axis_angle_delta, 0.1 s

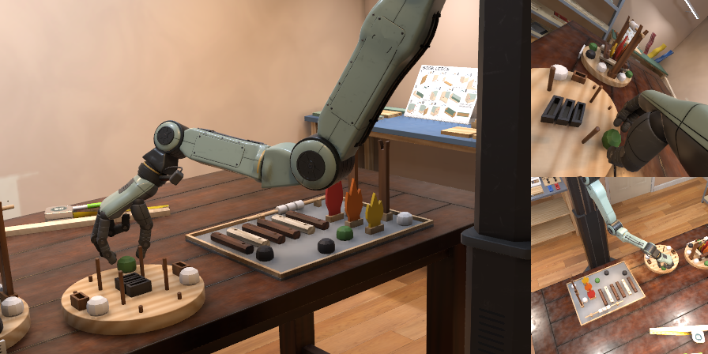R 652 261 980, 1 0 -100, 52 85 0, 39, tips 19 27 148, 31 86 150, 8 86 150, -13 50 74. Base. Camera -618 1059 1504, 70 -67 -25, -70 -71 -5

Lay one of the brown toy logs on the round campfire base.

position: 0.0 0.0 0.9; rotation: -0.13 0.98 0.14 0.1; gripper: 4.0; thumb: 0.0 0.0 0.0; index: 0.0 -0.1 0.0; middle: 0.0 0.0 0.0; ring: 0.0 -0.1 0.4
base: 0.0 0.0 0.0
